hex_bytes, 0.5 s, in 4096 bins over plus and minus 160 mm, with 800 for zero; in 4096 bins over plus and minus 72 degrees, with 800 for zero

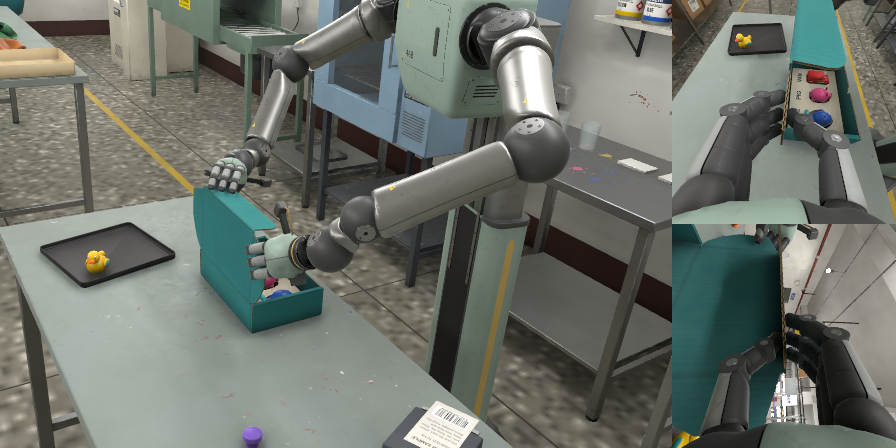R -204 584 1374, -2 -11 -99, 17 -98 10, 0, tips 0 -8 144, 23 8 147, 0 7 147, -23 6 146. L -95 623 1146, -53 50 69, 81 5 59, 0, tips 0 9 144, 23 -6 146, 0 -6 146, -23 -7 146. Base. Camera 805, 3 42 90, 100 -8 0

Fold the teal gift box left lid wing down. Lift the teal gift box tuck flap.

8087917FF704800695FFF80080080080082A8158008008008007E07F07FE7FE800800800800FFF800800800800800800800800800800800800800800800
